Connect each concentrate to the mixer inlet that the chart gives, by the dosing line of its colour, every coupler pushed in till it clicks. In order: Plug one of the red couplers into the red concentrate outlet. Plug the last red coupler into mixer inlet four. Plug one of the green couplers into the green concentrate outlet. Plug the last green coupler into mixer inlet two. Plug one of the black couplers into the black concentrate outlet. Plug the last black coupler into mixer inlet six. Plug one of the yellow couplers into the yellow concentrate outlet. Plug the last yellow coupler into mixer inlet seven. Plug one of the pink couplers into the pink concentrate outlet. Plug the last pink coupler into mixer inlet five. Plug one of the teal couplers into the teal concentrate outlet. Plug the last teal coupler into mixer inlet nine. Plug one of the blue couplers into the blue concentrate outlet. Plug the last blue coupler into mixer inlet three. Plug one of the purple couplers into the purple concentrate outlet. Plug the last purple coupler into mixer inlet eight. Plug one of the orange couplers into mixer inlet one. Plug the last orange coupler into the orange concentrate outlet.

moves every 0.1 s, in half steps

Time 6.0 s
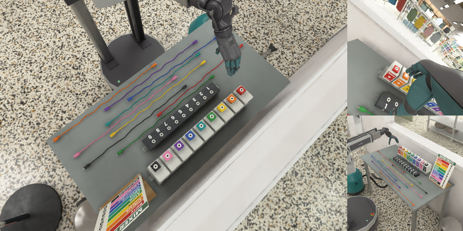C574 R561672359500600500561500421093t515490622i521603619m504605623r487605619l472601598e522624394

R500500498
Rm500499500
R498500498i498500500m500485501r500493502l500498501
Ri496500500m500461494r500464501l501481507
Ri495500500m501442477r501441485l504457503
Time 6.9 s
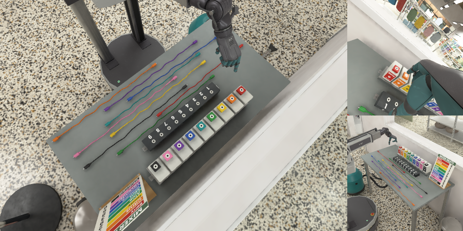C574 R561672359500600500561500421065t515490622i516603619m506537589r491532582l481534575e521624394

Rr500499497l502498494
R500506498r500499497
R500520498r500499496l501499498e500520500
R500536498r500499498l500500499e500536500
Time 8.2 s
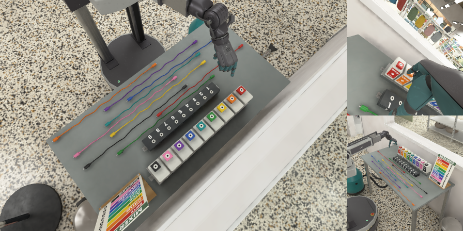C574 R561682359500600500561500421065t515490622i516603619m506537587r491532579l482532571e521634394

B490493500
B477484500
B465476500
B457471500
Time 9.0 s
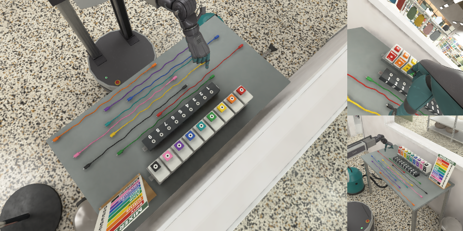C574 R531682369500600500561500421065t515490622i516603619m506537587r491532579l482532571e492634404

hold
hold
hold
hold
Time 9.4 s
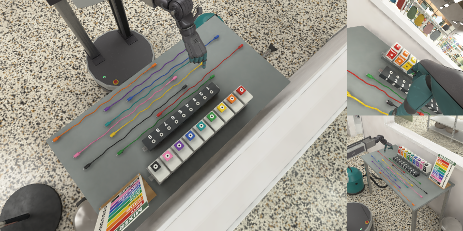C574 R529683369500600500561500421065t515490622i516603619m506537587r491532579l482532571e490634404

hold
hold
hold
R483500481500502500500t500503500i500498501
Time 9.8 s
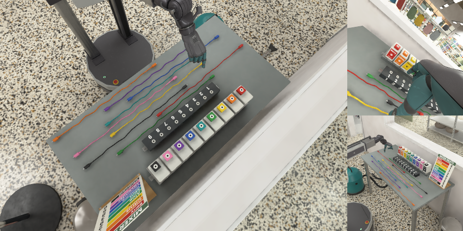C574 R529682369500600500561500421065t515490622i516603619m506537587r491532579l482532571e490634404

R463500459496502502500t500506500i500495502
R442500438490506505500t500510500i499492502
R429500425483508507500t500511500i499490503
R420502414477508510500t500510498i499490499
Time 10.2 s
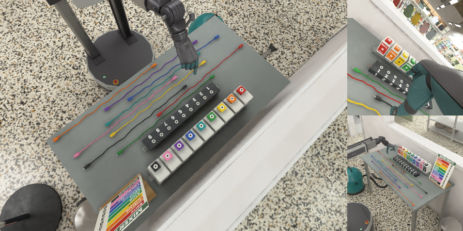C574 R518682358497600493558496419052t515499622i515596621m506537587r491532579l482532571e483634398

R413502407473506516500t500511491i500491496
R413504407470504522500t500511487i500491490
R413508405470504524500t500509487i501491486
R415518405470502526500t501509491i501490488
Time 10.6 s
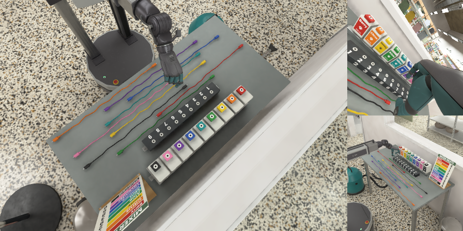C574 R500683338483595475557488418032t515513610i515583613m506537587r491532579l482532571e473638390

R419530410474500528500t502509494i502490493
R426552418478498532500t502510496i502490497
R435578427483496535500t501510498i501494499
R458604449489492533500t500504499i500494500
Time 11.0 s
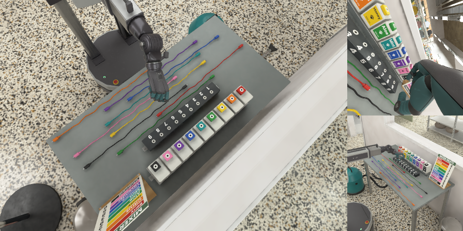C574 R485691323467586462560488421017t517523605i517572606m506537587r491532579l482532571e467650381

R478620470496488532500t500503500i500495500
R493622487500490524500
R498614496501494516500
R500590500501496508500t500502500
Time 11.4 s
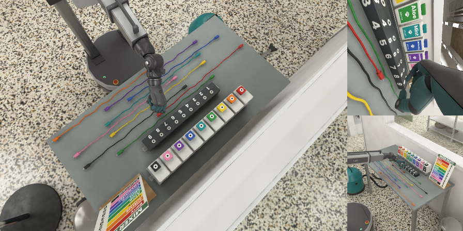C574 R480717317453577457566499425010t517527604i518567605m506537587r491532579l482532571e469670377

R500564500t500501499i501496498m500499499r500500498l501500499
R500532500t500499500i500499500m499500500r500500499l501500500
Rt500500499
Rt500501500m500500501l500500501
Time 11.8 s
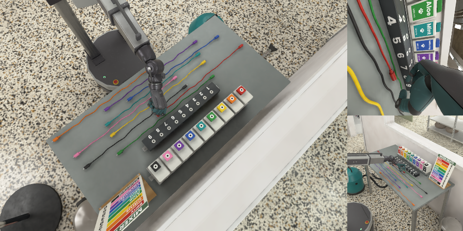C574 R480725317452576457567500426008t517528604i518566605m506536586r491532578l482532570e469677377

Ri500501500
R502504498
R513520491500498500500
R521536484500494498500
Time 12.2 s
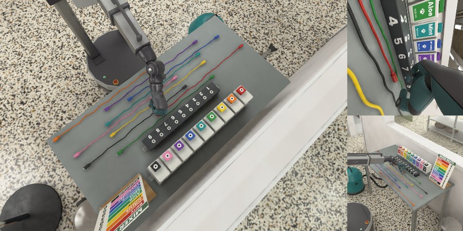C574 R481727317452576457567500426007t517529604i518566605m506536587r491532578l482532570e470679376

R521542484500494498500
R513538489500496500500
R506528494
R502518498
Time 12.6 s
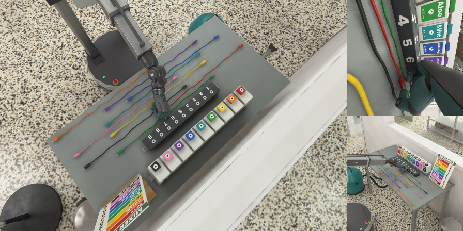C574 R484734314454577455570500428006t517529604i518565605m506536587r491532578l482532570e472685374

R500510498
Ri499502500
R500502498
Ri499503500
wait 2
R500502498
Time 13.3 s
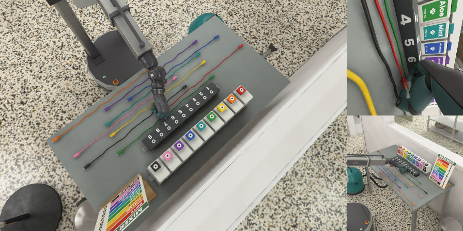C574 R484735315454577455570499429007t517529604i518566605m506536587r491532578l482532570e472686374

R502506498
R502510498
R500500498500500500500i500502501
R500500498
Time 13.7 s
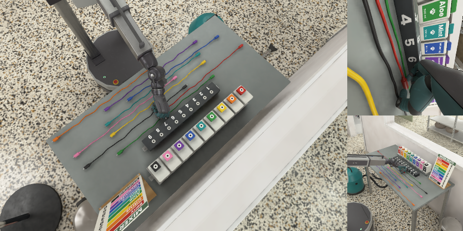C574 R483736315455577454570499429007t517529604i518567605m506536587r491532578l482532570e471687374

hold
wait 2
Rt501500500i500501500
hold
R502504498502502502500
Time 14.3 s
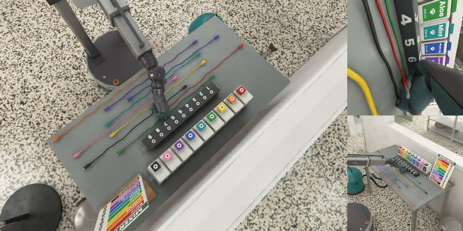C574 R483736315455576454570499429007t517529604i518567605m506536587r491532578l482532570e471687374

R502506496504502502500i500501500
Rt500504500i500496499
Rt500505500i501495499
R502508496
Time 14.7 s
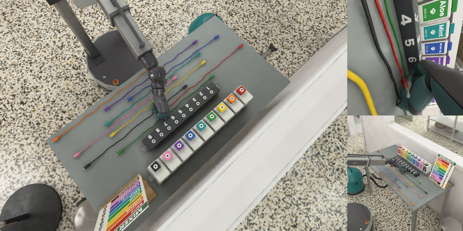C574 R484736314454577455570500429004t517531604i518565605m506536587r491532578l482532570e472687374

Ri501495499
Ri500501500
Rt500501500i500501500
Rt501502500
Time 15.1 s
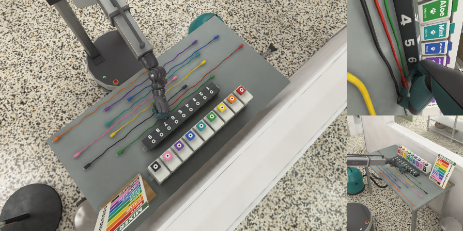C574 R484736314454577455570500428001t517534604i518564605m506536587r491532578l482532570e472687374

Rt501503500
Rt500503500
Rt500503500
Rt500499499i500499500
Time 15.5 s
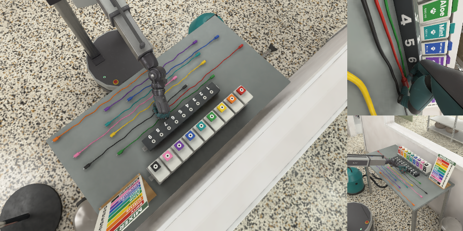C574 R484736314454577455570500428000t517536604i518564604m506536587r491532578l482532570e472687374

Rt501505496i501493497m500499497r500499497l501500498
Rt502511493i503487493m500498496r500499496l502499496
Rt502514492i503484491m500498496r500499496
R498506498t502514492m500498496r500499496l502499496
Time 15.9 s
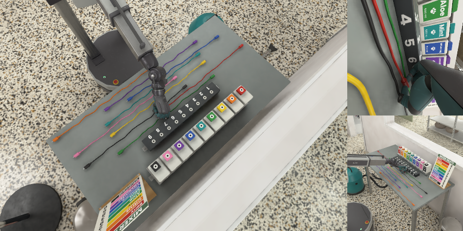C574 R484736314454577455570500428000t517537603i520561603m506534584r491531575l483531567e472687373

Rm500498496r500499496l502499496
Rt502515492i498488494m500498496r500499496
Rt503515491m500499496r500499496l501499496
Rm500499496r500499496l500500497
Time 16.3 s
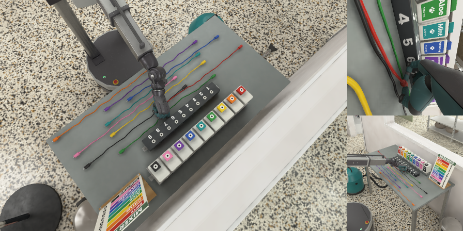C574 R484735314454577456569500428000t515537604i526558601m506532579r492530572l484530562e472686373

Rt504516490m500499496r500499496l500500497
Ri495490496m500499496r500499496l500500498
Rm500500496r500499496l500500498
hold
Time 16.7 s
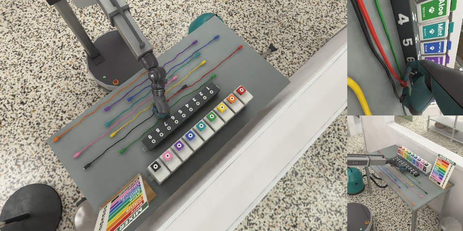C574 R484735314454577456569500428000t514538603i527558601m507531574r492528568l483530559e472686373

Ri495490495m500500497r500500496l501501499
hold
Rm500501498l501501499
R500500504
